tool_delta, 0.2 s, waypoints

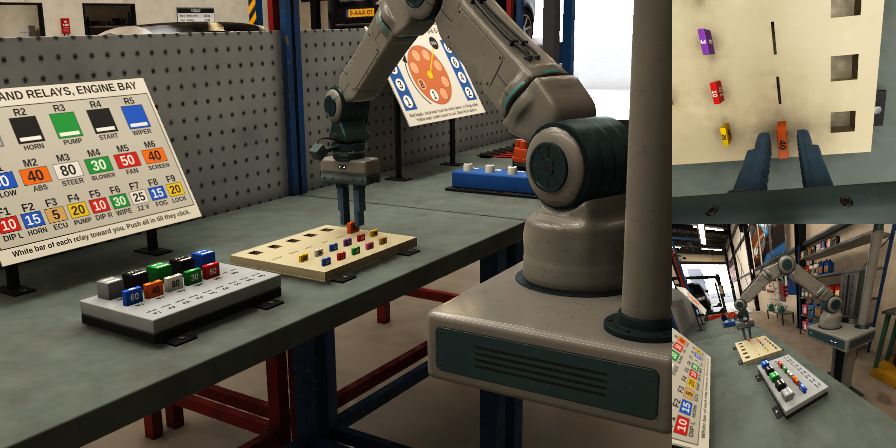R 19 348 1599, 1 100 0, -79 1 61, 24. Base. Camera 1247, -1 22 98, 100 4 0

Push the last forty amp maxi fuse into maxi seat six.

R500500509500500500500 B500500500
